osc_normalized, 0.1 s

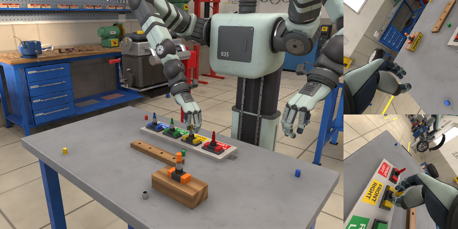R 408 25 62, 0 0 -100, 34 94 0, 19, tips 12 23 105, 20 55 105, 5 56 106, -9 34 55. L 433 348 153, -1 0 -100, -96 26 1, 22, tips 12 -22 105, 20 -56 105, 5 -56 105, -9 -34 55. Base. Camera 1074 538 411, -70 -63 -34, -67 74 0

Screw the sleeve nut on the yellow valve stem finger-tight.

[0.001, -0.001, -0.004, -0.004, -0.004, 0.305, 0.54, 0.000, 0.000, 0.000, 0.000, 0.000, 0.000, 0.000, 0.000, 0.000, 0.000, 0.000, 0.000, 0.000, 0.000, 0.000, 0.000, 0.000, 0.000, 0.47, 0.000, 0.000, 0.000, 0.000, 0.000, 0.000, 0.000, 0.000, 0.000, 0.000, 0.000, 0.000, 0.000, 0.000, 0.000]
